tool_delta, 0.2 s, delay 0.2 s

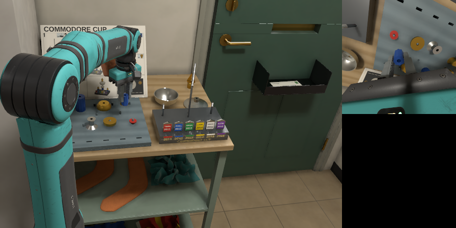R -112 694 1101, -1 100 0, -71 -1 -71, 24. Camera 1590, 5 57 82, 100 -8 0

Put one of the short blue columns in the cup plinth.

R583405470501501534476
